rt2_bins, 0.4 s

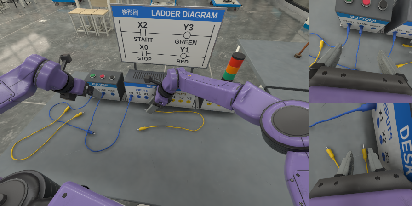R 516 185 847, -9 48 -87, 98 20 1, 39. L 410 422 954, 49 9 -86, 17 -98 0, 94. Base. Head 20 48. Camera 124 27 1352, 63 22 -75, 33 -94 0

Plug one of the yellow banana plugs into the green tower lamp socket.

0 129 128 112 128 128 126 149 128 128 128 128 128 128 0 128 128 128 128 128
